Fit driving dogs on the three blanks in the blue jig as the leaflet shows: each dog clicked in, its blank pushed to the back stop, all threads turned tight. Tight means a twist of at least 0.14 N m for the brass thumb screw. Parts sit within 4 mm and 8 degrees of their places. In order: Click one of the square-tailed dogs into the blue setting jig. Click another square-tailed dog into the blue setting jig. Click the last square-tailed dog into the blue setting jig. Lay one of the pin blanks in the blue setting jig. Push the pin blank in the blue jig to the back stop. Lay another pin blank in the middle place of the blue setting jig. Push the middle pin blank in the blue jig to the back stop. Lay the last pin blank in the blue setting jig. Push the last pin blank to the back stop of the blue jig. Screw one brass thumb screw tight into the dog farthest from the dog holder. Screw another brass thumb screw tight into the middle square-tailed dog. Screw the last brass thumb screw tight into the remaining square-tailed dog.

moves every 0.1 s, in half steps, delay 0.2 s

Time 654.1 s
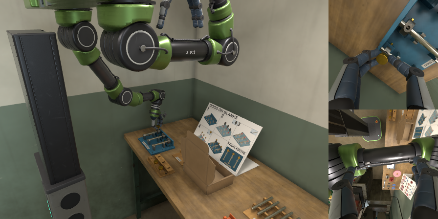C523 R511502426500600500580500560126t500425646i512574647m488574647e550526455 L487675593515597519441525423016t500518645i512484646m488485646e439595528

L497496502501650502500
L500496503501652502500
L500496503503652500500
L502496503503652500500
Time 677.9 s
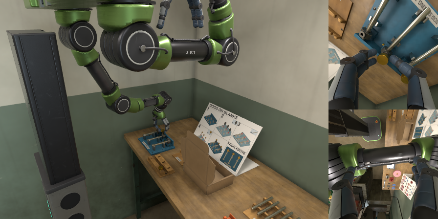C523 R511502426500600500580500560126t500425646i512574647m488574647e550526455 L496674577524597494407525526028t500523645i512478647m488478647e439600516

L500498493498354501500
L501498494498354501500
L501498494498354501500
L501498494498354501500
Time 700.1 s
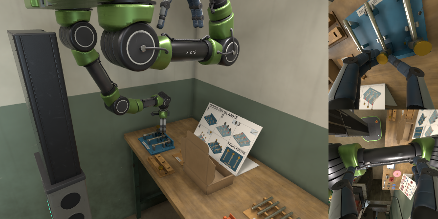C523 R511502426500600500580500560126t500425646i512574647m488574647e550526455 L497675578496597475511525596017t500518645i512484646m488485646e436601514

hold
L500498497500514497500
hold
L499498498
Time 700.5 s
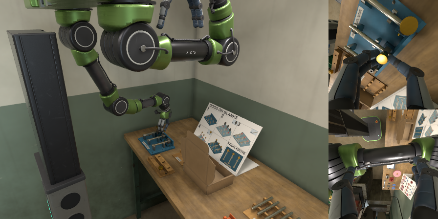C523 R511502426500600500580500560126t500425646i512574647m488574647e550526455 L497675578486597480555524580017t500518645i512484646m488485646e435602513

hold
hold
Lt500493498i500505499m500505499
L499498498500494500500t500499500i500501500m500501500
L497498500500470500500t500502500i500499500m500499500
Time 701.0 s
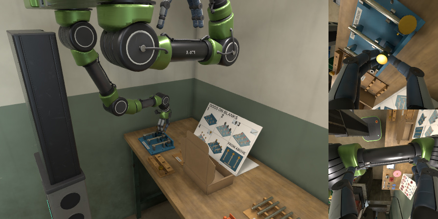C523 R511502426500600500580500560126t500425646i512574647m488574647e550526455 L497675578486597480556524579017t500518645i512484646m488484646e435602513

L496498501500438500500t500503500i500497500m500497500
L494498499500402500500t500503500i500496500m500496500
L493498500500376500500
L492498499501360502500
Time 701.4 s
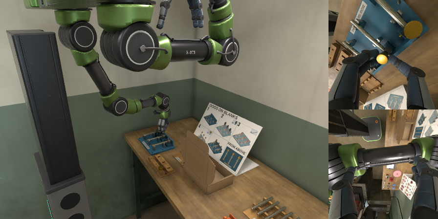C523 R511502426500600500580500560126t500425646i512574647m488574647e550526455 L497675578490597478538524589022t500521645i512482646m488482646e435602513

L493498498503352500500
L493498498503350500500i500499500m500498500
L495498496501350502500t500501500i500499500
L495498496501350502500i500499500
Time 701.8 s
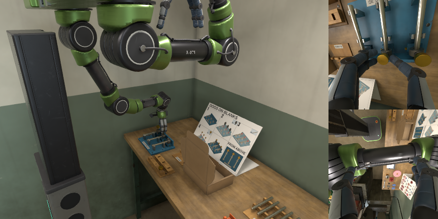C523 R511502426500600500580500560126t500425646i512574647m488574647e550526455 L496675577512597479454525585026t500522645i512479647m488479647e437601514

L495498496500350503500i500499500
L496498495500350503500i500499500
L495498494498350501500
L497498492500350500500
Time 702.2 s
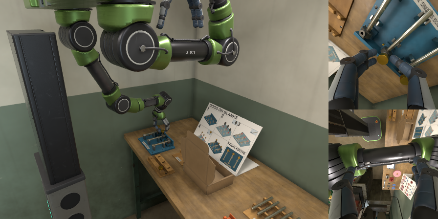C523 R511502426500600500580500560126t500425646i512574647m488574647e550526455 L496675577523597492408524531028t500523645i512478647m488478647e438600515

L498498494498354501500
L498498494498370501500
L498498494498392501500
L499498496498430501500
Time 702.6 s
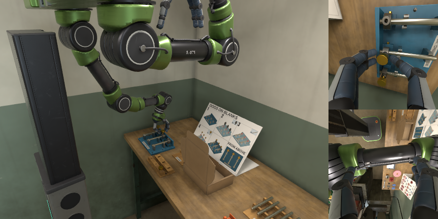C523 R511502426500600500580500560126t500425646i512574647m488574647e550526455 L496675576520597514421524444029t500523645i512478647m488478647e439599518

L498498497498464501500
hold
L497498500500496500500
L499498498
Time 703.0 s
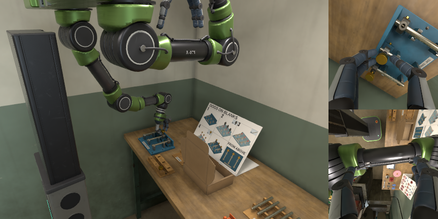C523 R511502426500600500580500560126t500425646i512574647m488574647e550526455 L496675576514597519441524423029t500523645i512478647m488478647e439599518

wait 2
Lt500495500i500505500m500505500
hold
L499498498500502500500i500505500m500505500
L499498498500504500500t500495500i500505500m500501500
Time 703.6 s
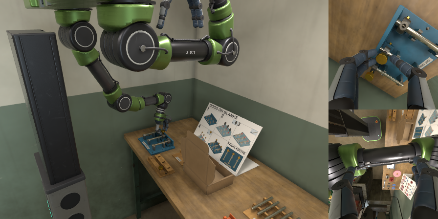C523 R511502426500600500580500560126t500425646i512574647m488574647e550526455 L496675576514597519442524422027t500523645i512478647m488478647e439599518

L497498500500514500500t500493497i500506498m500506498
L497498500500532500500t500485494i500511496m500512496
L496498501502570499500t500483492i500513494m500515494
L495498504502608499500t500485493i500512495m500513495
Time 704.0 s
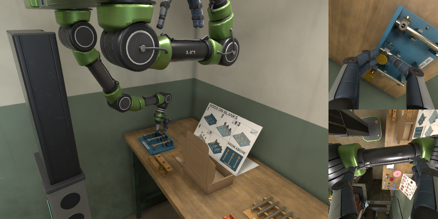C523 R511502426500600500580500560126t500425646i512574647m488574647e550526455 L496675576514597518440523424019t500518646i512483647m488481647e439599518

L496498505500634500500t500484493i500513495m500514495
L496496505500646500500t500483493i500513495m500514495
L499496506501650502500t500479491i500516494m500517494
L499496506501652502500t500476488i500518492m500519492
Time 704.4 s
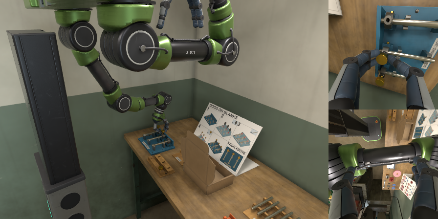C523 R511502426500600500580500560126t500425646i512574647m488574647e550526455 L496675577524597506407524473016t500517644i512484646m488483646e439599517

L501496504503654500500t500475488i500519492m500520492
L504496505503654500500
L505496504503654500500m500519492
L506496501503650500500t500476488i500518492
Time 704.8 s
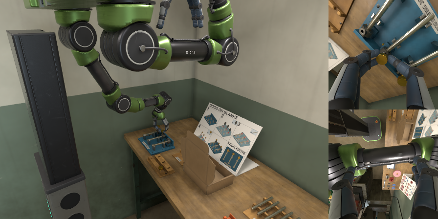C523 R511502426500600500580500560126t500425646i512574647m488574647e550526455 L496675577522597488414525544015t500517644i512485646m488484646e438600516

L504496499503634500500
L500496497503612498500t500476489m500514495
L496494498503574498500i500522491m500510497
L493494498t500477489i500523490m500506498
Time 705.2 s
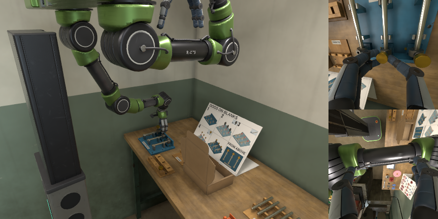C523 R512502427500600500580500560126t500425646i512574647m488574647e550526455 L497675578503597475483525595014t500517644i512482647m488490644e437601514

Lt500479490m500504498
L490496497t500481491i500523490m500502499
Lt500482492i500522491
Lm500501500
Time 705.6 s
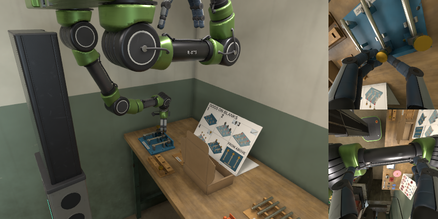C523 R512502426500600500580500560126t500425646i512574647m488574647e550525455 L498675578499597476506524597012t500516644i512481647m488492644e436602513

Lt500491497i500512496
Lt500499500i500501500m500501500
Lt500501500i500499500m500499500
Lt500503500i500498500m500497500
Lt500503499i500497499m500495499
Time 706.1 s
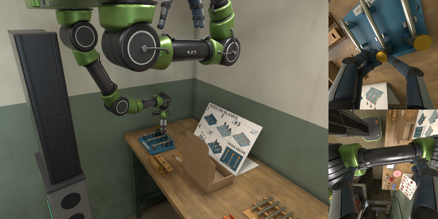C523 R512502426500600500580500560126t500425646i512574647m488574647e550526455 L498675578499597477506523597014t500517645i512480647m488492644e436602513

Lt500506500i500495499m500488501
Lt500506501m500484502
Li500498500m500482503
Lm500486502
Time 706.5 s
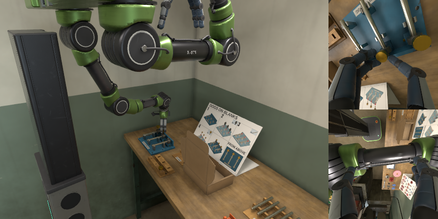C523 R512502426500600500580500560126t500425646i512574647m488574647e550526456 L497675578498597477506523597027t500523645i512475647m488482645e436602513

Li500501500m500496501
Lm500502500
hold
L500486497
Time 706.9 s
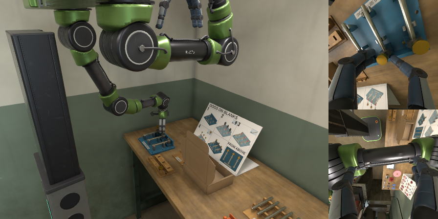C523 R511502426500600500580500560126t500425646i512574647m488574647e550526456 L496675578499597476506524597034t500525645i512475647m488472647e435602513

L498466497m500502500
L496444495501486504500
L497428492502462509500
L499430476503430518500
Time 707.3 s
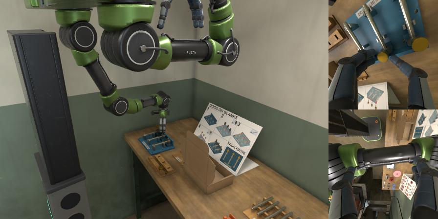C523 R512502426500600500580500560126t500425646i512574647m488574647e550526455 L497672578499597476506524597033t500525645i512475647m488475647e435602513

L499448448505400524500
L499470428506378528500
L499486418508368531500
L496494414515368514500
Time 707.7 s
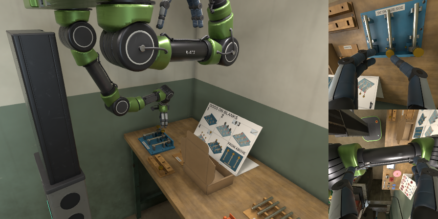C523 R511502426500600500580500560126t500425646i512574647m488574647e550526455 L496662571499598478456520588033t500525645i512475647m488476647e438601512

L492498409528378484500
L487500402536384458500
L485500396531384445500
L486498398511380442500
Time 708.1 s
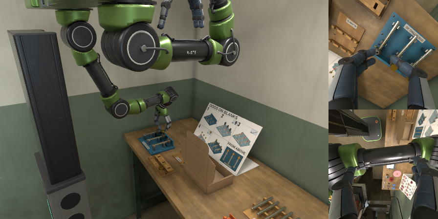C523 R512502426500600500580500560126t500425646i512574647m488574647e550526455 L497661559510599491412513545033t500525645i512475647m488476647e438603508

L489498401488376447500
L492500409467376455500
L496500414449376465500
L498500414439378478500
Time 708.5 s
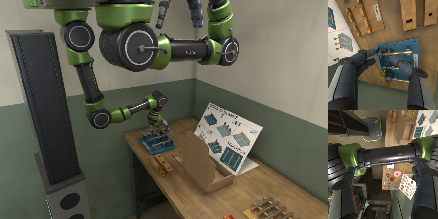C523 R511502426500600500580500560126t500425646i512574647m488574647e550526455 L496661541540590517414543474032t500525645i512475647m488476647e415609491

L497498412431380494500
L498498407431382514500
L500496403432386536500
L503498400441390551500
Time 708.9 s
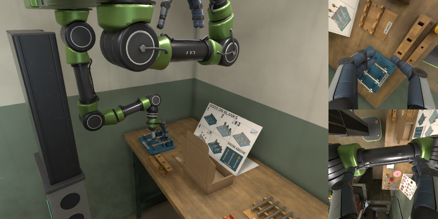C523 R512502426500600500580500560126t500425646i512574647m488574647e550526455 L495661527535593512458528413033t500525645i512475647m488476647e411610488

L506498401453392557500
L503498403470386550500
L501498407484376532500
L498504414496368515500
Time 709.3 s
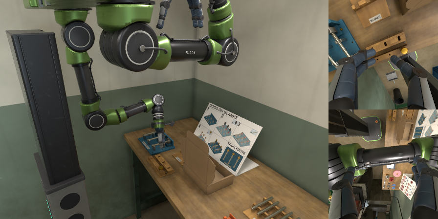C523 R512502426500600500580500560126t500425646i512574647m488574647e550526455 L495661511503600498517498401032t500525645i512475647m488476647e414609489

L496512421505362506500
L497530432508366501500
L499552448509376498500
L502566466506400495500
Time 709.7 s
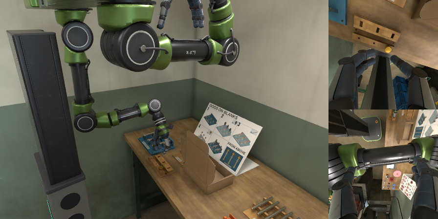C523 R511502426500600500580500560126t500425646i512574647m488574647e550526455 L494662499495600498574503433032t500525645i512475647m488476647e404609485

L504570482505428494500
L504558492505456494500
hold
L499514498503490498500
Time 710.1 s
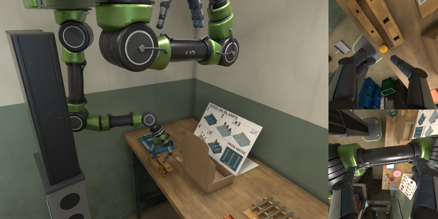C523 R512502426500600500580500560126t500425646i512574647m488574647e550526455 L495674493496600499599504485032t500525645i512475647m488476647e394608485

hold
hold
L497500500500500500500
L499504498
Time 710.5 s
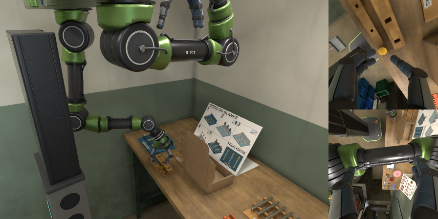C523 R511502426500600500580500560126t500425646i512574647m488574647e550526455 L495676493497600500599503489032t500525645i512475647m488476647e394608485

L499518498
L499534498
L497542500
L497540500
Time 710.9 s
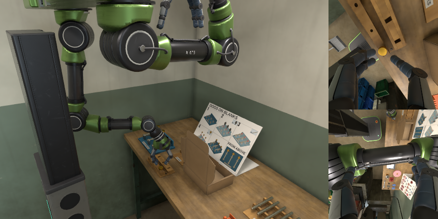C523 R512502426500600500580500560126t500425646i512574647m488574647e550526455 L495677493497600500599503489032t500525645i512475647m488476647e394608485

L497534500
L497530500
L499520498
hold
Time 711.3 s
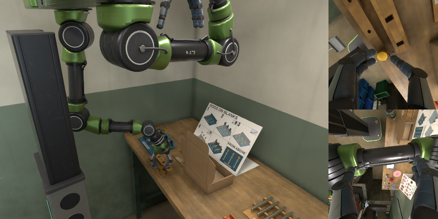C523 R511502426500600500580500560126t500425646i512574647m488574647e550526455 L495685493497600500599503489032t500525645i512475647m488476647e395609485

hold
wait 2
Lt500492500i500509500m500508500
Lt500498500i500502500m500501500
Lt500495499i500504499m500504499
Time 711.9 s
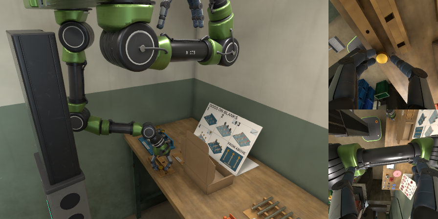C523 R512502426500600500580500560126t500425646i512574647m488574647e550526455 L495686493497600500599503489032t500525645i512475647m488476647e395609485

Lt500495500i500506500m500505500
Lt500495500i500505500m500505500
Li500505500
Lt500499500i500502499
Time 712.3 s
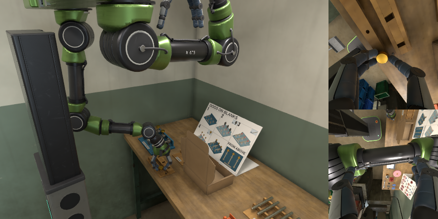C523 R511502426500600500580500560126t500425646i512574647m488574647e550526455 L495686493497600500599503489022t500520645i512480646m488480646e395609485

Lt500496498i500504498m500502499
Lt500493497i500506498m500505498
Lt500490497i500508498m500506498
L497488500t500491497
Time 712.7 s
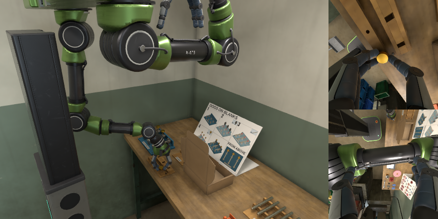C523 R511502426500600500580500560126t500425646i512574647m488574647e550526455 L495686493497600500599503489019t500518646i512482647m488483647e395609485

L497468500t500492497
L499442498t500494498
L499418498500502500500t500495499i500507498m500504499
L502402509500500500500
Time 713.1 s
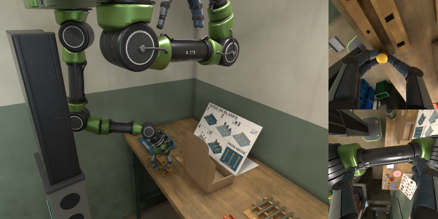C523 R512502426500600500580500560126t500425646i512574647m488574647e550526455 L495683493497600500599503489017t500517645i512482647m488483646e394608485

L502390526500494500500t500495498
L507404557500482500500t500493498
L512434590500470500500t500492497i500507497m500505498
L517466617500462500500i500508497
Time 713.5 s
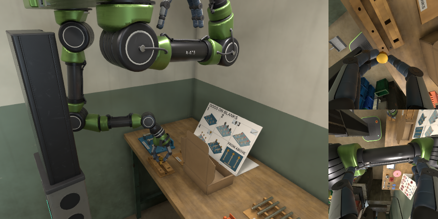C523 R511502426500600500580500560126t500425646i512574647m488574647e550526455 L495667495498600500600502490018t500517645i512482647m488483646e394608484

L521484632501458502500
L521494636501458502500
L521498639501460502500
L520500637501462502500
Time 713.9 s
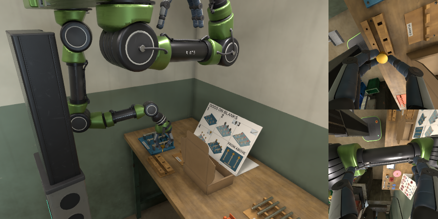C523 R512502426500600500580500560126t500425646i512574647m488574647e550526455 L498661514497600499599503511017t500517645i512482647m488484646e402609484

L520498637503464500500
L520498637502466499500
L520498637502468499500
L517506624503472500500
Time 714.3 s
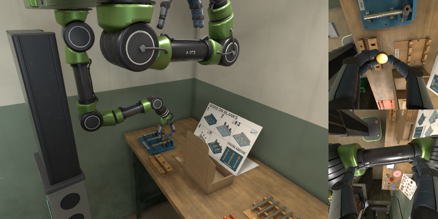C523 R512502426500600500580500560126t500425646i512574647m488574647e550526455 L502661534497600498595503530017t500517645i512482647m488484646e411610488

L515518604503478500500
L511530572
L504540539
L501536514
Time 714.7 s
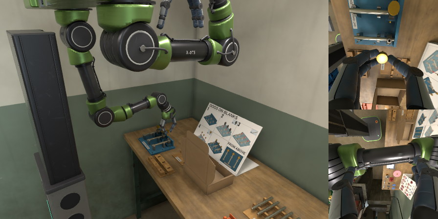C523 R512502426500600500580500560126t500425646i512574647m488574647e550526455 L505663557497600498588503547017t500517645i512482647m488484646e423608498

L497524502
Lt500495498i500506498m500503499
hold
L499500498500498500500
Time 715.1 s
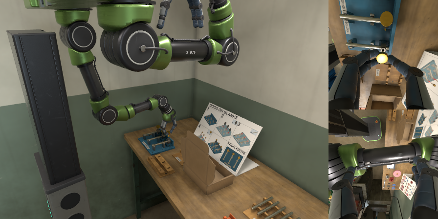C523 R511502426500600500580500560126t500425646i512574647m488574647e550526455 L506668561497600498588503548017t500517645i512482647m488484646e424608499

hold
hold
hold
L499502498
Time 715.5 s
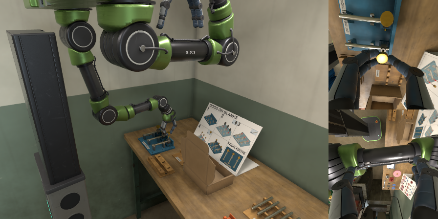C523 R511502426500600500580500560126t500425646i512574647m488574647e550526455 L506669561497600498587503549018t500518645i512482647m488483646e424608499

L499508498
L499512498
L497512500
L497508500
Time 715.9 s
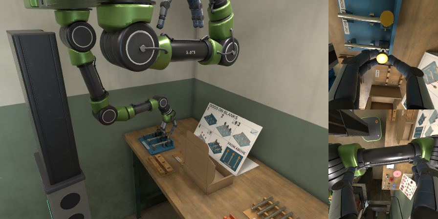C523 R511502426500600500580500560126t500425646i512574647m488574647e550526455 L506670561497600498587503549018t500518645i512482647m488483646e424608499

hold
L499500498
hold
hold
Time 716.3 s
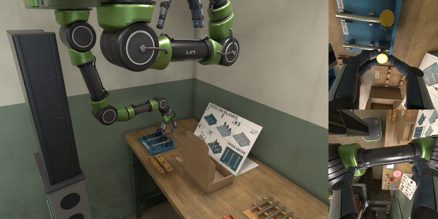C523 R511502426500600500580500560126t500425646i512574647m488574647e550526455 L506671561497600498587503549018t500518645i512482647m488483646e424608499

L499504498t500493498i500507498m500504499
L499508498500502500500
L499510498500504500500
L499508498500510500500
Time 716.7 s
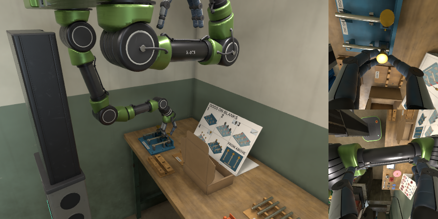C523 R511502426500600500580500560126t500425646i512574647m488574647e550526455 L506672561497600498587503549017t500517645i512482647m488483646e424608499

L499506498500528500500
L499502498500552500500
L498500497500584500500
L498500497500610500500
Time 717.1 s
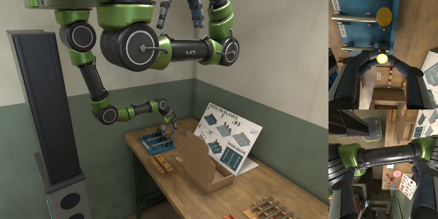C523 R512502426500600500580500560126t500425646i512574647m488574647e550526455 L506673560497600499592503540017t500517645i512482647m488484646e425607499

L498500497500626503500t500491497i500509497m500505498
L498500497501634504500t500490496m500506498
L498500497502638506500i500510497
L498500497504638509500t500490496
